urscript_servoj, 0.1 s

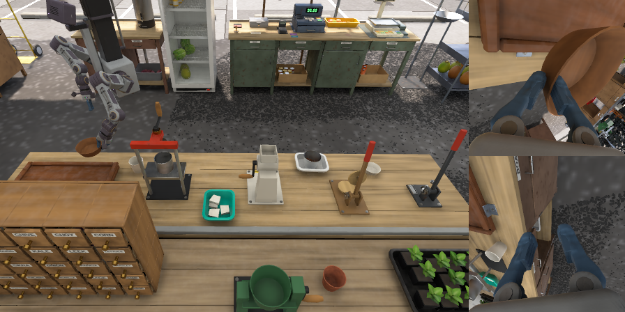R joints 133 -2 71 123 40 -10 66, 247 62 232, 13 28 -95, -41 -86 -31, 26. L joints 133 29 -59 94 -68 -23 25, 343 459 211, 40 -35 -85, 63 -56 53, 4. Torso joints 548. Base. Camera 543 1835 1247, -48 -54 -69, -75 66 1
servoj([2.3294, -0.0382, 1.2408, 2.1480, 0.7027, -0.1696, 1.1458]) # right
rq_move(163) # right
servoj([2.3260, 0.5121, -1.0380, 1.6487, -1.1889, -0.4081, 0.4303]) # left
rq_move(242) # left
set_torso([0.548])
set_base([0.000, 0.000, 0.0000])

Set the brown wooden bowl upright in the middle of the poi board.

servoj([2.3295, -0.0372, 1.2398, 2.1472, 0.7027, -0.1702, 1.1439]) # right
servoj([2.2998, 0.5037, -0.9823, 1.6281, -1.1492, -0.3727, 0.4832]) # left
rq_move(253) # left
